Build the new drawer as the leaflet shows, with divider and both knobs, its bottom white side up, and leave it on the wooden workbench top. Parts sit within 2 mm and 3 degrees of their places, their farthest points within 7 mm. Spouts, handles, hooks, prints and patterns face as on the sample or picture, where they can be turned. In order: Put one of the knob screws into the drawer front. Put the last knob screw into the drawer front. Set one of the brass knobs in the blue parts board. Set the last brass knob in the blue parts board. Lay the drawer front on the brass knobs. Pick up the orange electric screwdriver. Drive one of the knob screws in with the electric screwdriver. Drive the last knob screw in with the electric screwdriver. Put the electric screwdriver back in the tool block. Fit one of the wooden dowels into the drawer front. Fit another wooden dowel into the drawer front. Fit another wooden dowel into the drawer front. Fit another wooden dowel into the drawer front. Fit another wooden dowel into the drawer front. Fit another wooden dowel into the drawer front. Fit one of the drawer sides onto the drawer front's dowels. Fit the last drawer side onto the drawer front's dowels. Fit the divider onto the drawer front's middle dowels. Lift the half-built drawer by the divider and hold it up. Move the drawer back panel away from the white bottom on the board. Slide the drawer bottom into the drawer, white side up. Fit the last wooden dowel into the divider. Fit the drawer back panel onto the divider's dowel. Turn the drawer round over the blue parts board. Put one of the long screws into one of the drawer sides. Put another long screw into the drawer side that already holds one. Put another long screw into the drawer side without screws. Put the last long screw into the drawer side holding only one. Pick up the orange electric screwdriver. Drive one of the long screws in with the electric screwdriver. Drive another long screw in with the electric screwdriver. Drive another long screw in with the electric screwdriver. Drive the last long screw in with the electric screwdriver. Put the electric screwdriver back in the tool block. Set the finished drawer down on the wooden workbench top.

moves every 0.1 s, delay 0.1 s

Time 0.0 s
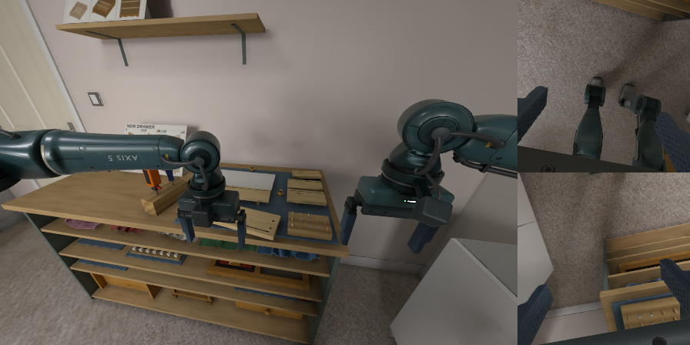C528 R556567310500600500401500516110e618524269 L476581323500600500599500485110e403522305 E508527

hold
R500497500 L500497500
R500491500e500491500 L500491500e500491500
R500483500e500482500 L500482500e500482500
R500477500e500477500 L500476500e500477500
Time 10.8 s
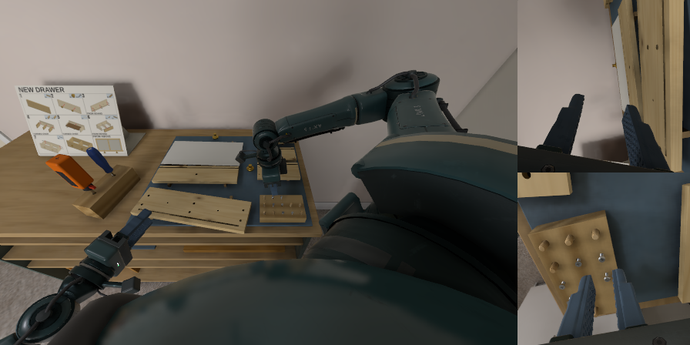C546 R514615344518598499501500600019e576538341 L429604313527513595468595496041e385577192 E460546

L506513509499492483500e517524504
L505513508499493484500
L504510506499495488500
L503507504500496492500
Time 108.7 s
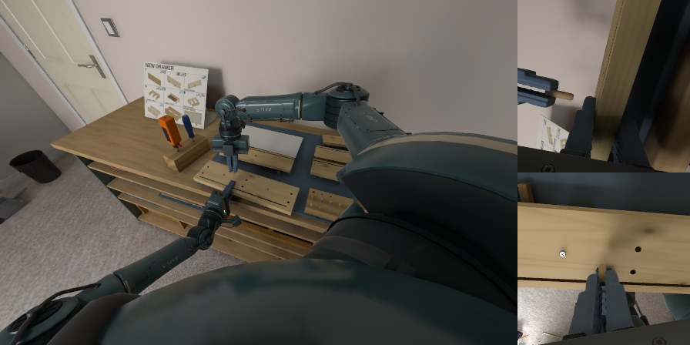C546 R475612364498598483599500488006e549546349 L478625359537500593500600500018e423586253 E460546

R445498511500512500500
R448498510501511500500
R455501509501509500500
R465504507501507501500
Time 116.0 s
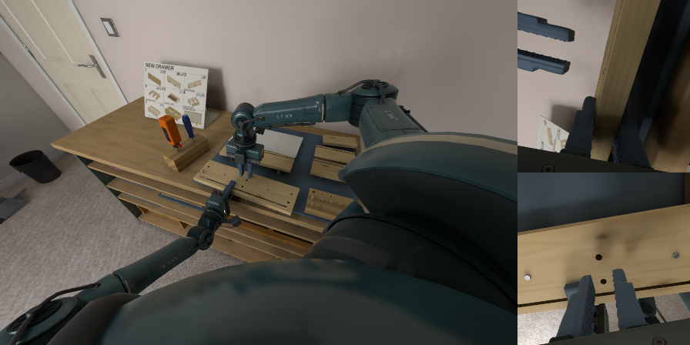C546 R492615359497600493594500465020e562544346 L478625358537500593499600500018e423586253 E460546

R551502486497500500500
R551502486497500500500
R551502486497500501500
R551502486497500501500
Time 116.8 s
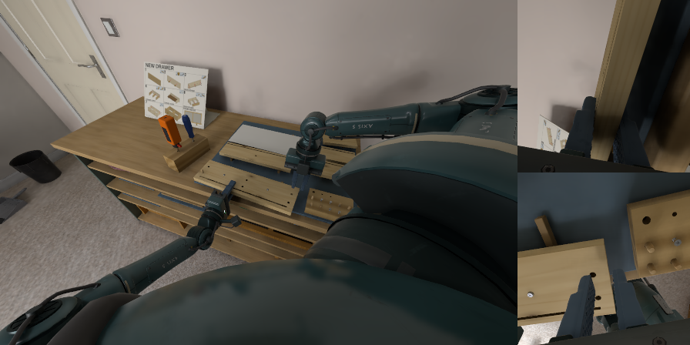C546 R537616346495599486594500466020e600538322 L478625358537500593499600500018e423586253 E460546

R530508492
R515512496
R506509499
hold
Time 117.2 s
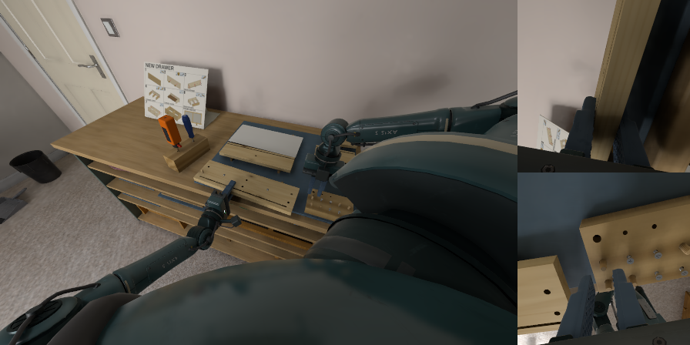C546 R548619343494599484594500466020e607535312 L478625358537500593499600500018e423586253 E460546

R500501501
Re501503500
hold
hold
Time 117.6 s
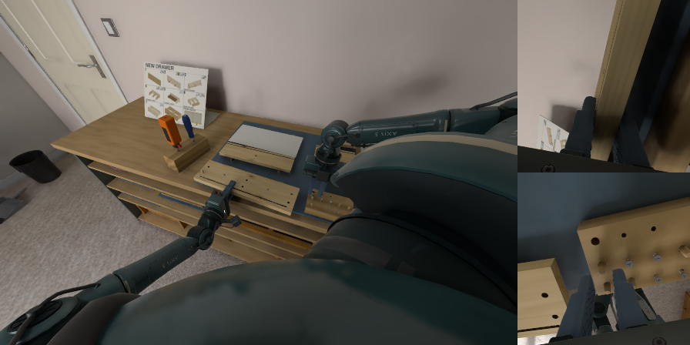C546 R548620343494599484594500466020e607535312 L478625358537500593500600500018e423586253 E460546

hold
R499506499499500500500
R498512498
R499514498499501500500
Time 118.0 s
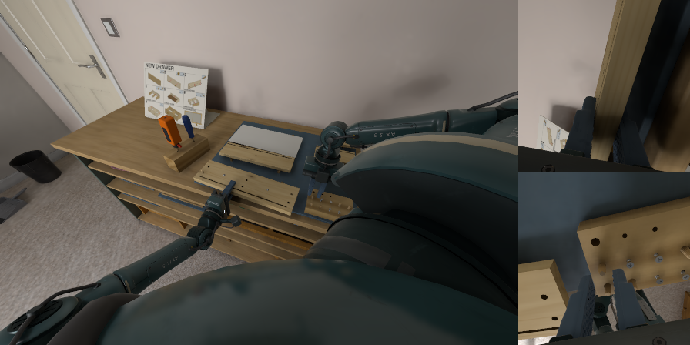C546 R548622343494598484594500466020e607535312 L478625358537500593500600500018e423586253 E460546

R500512500
R500507500
hold
hold
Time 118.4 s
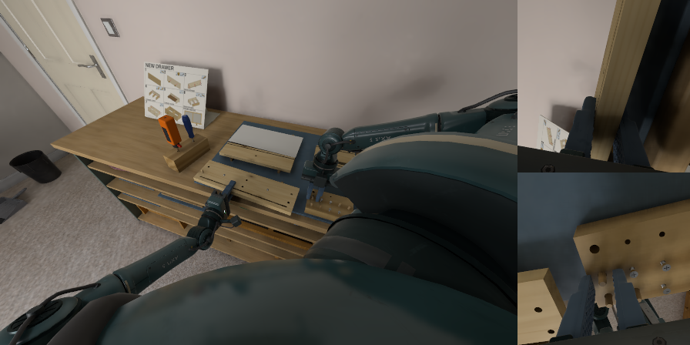C546 R548626342494598483594500465020e606536314 L478625358537500593500600500018e423586253 E460546

R500500500500499500480
hold
hold
hold
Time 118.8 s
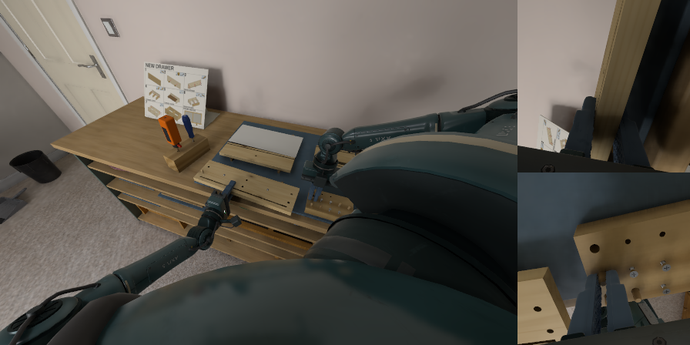C546 R548626342494598483594500465007e606536314 L478625358537500593500600500018e423586253 E460546

hold
hold
hold
R500491501
R499482501500501500500
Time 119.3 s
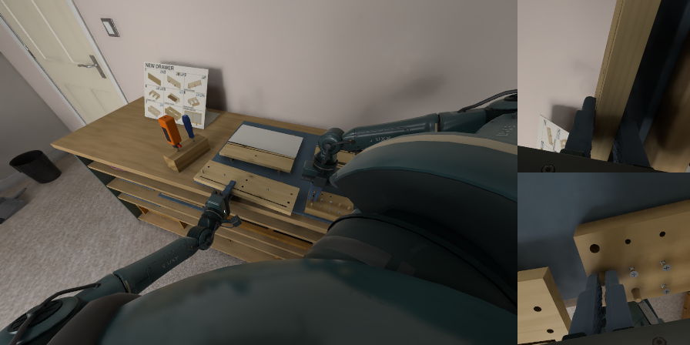C546 R548626342494598483594500465006e606536314 L478625358537500593500600500018e423586253 E460546

R493478503500502500500
R485479506500504500500
R469486512500507500500
R456493516500510500500
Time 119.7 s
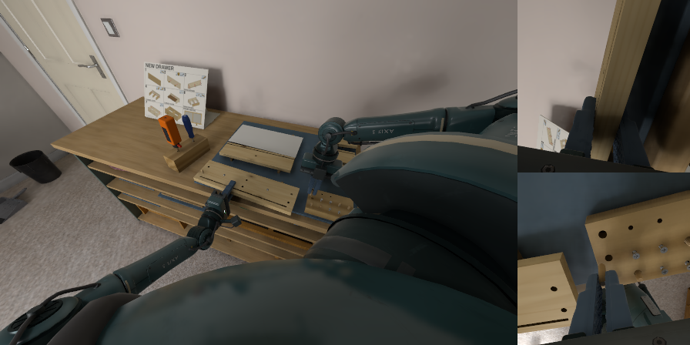C546 R544617344493598484593500462006e606536313 L478625359537500593500600500018e423586253 E460546

R450497518499511499500
R450498519500511500500
R449498519500511500500
R449498519500512500500e462506531
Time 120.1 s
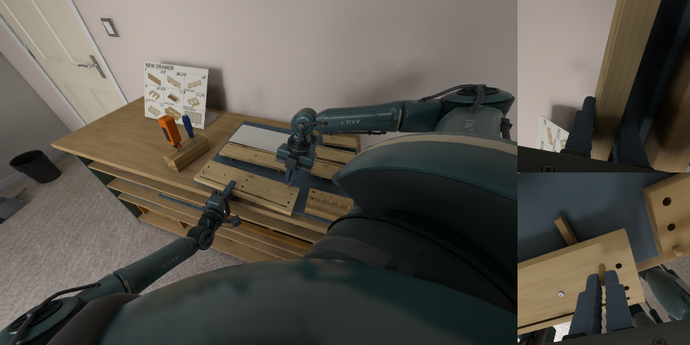C546 R524615351491598484586499448006e594540328 L478625358537500593500600500018e423586253 E460546

R449498519500512500500e460503528
R450497519501512500500
R450498519500511500500
R449498519500511500500
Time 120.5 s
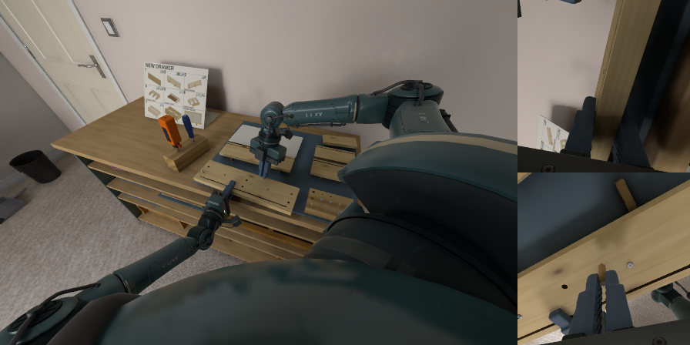C546 R502614360489598486575499434006e576542341 L478625358537500593500600500018e423586253 E460546

R449498519500512500500
R449498519501512501500
R449498520501512501500
R450498520500512500500
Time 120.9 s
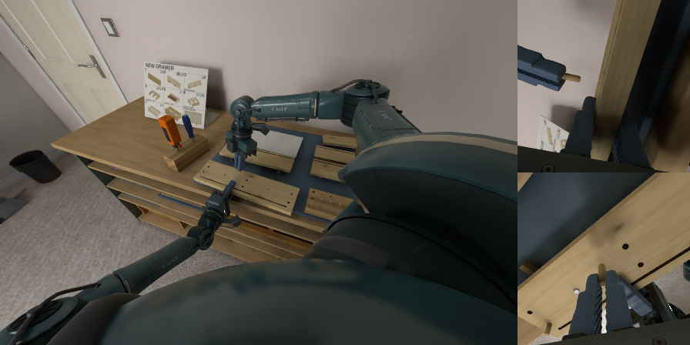C546 R480613368487598488562499422006e556545348 L478625358537500593500600500018e423586253 E460546

R449497519500511500500
R451498519501511500500
R458501517501510500500
R468505513501507501500
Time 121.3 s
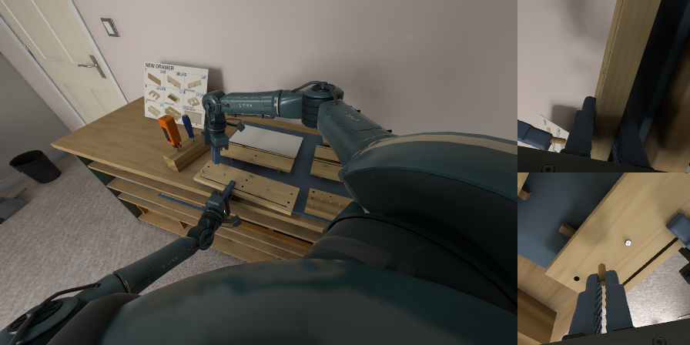C546 R458612376485598490548499412006e533546349 L478625358537500593500600500018e423586253 E460546

R482511508501504501500
R494515504
R500511501
hold
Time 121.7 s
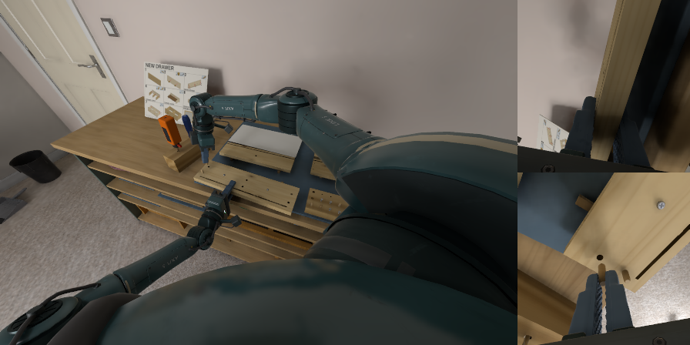C546 R449616380484598492541500409006e522549347 L478625358537500593500600500018e423586253 E460546

hold
hold
hold
R501502502
R502504502
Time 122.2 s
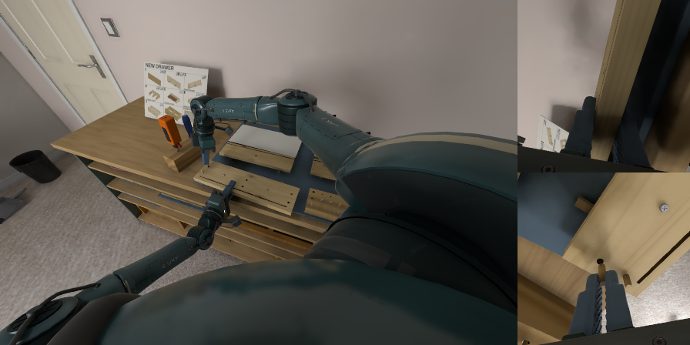C546 R449617380484598493542500409006e522549347 L478625358537500593500600500018e423586253 E460546

R500506501
R499506500
R499508500
R500508500
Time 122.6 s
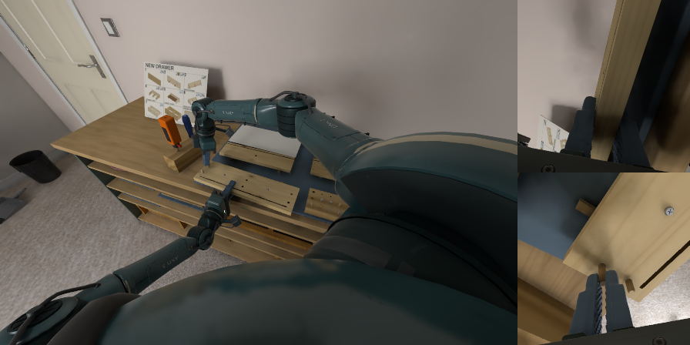C546 R449619380484598492542500409006e521550347 L478625358537500593500600500018e423586253 E460546

R499506500
hold
hold
R499503500
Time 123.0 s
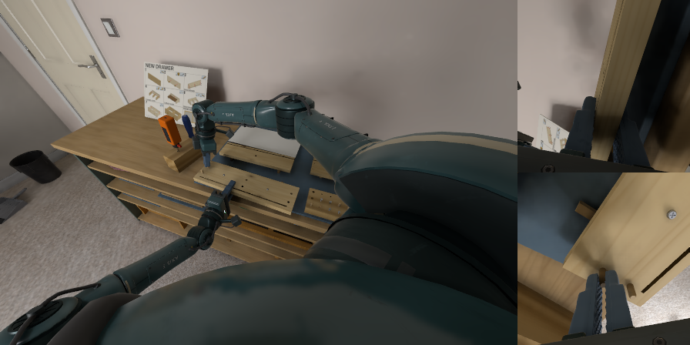C546 R450620381484598493542500409006e521551346 L478625359536500593500600500018e423586253 E460546

R499503500500500500510
R499502500500500500508
hold
hold
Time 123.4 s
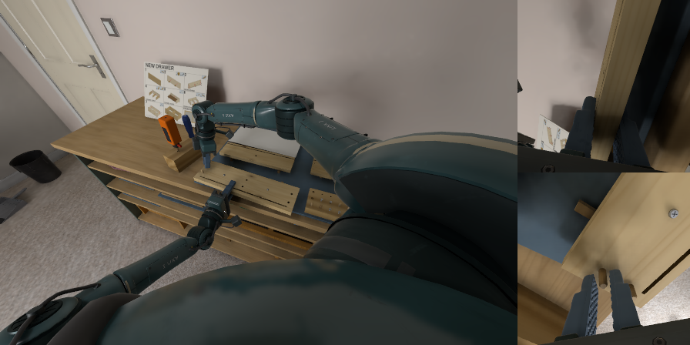C546 R449621380485599493542500409014e521551346 L478625358537500593500600500018e424586253 E460546

R500499501500500499500
R501496501502500496500
R502492501504500492500
R502490501505500489500
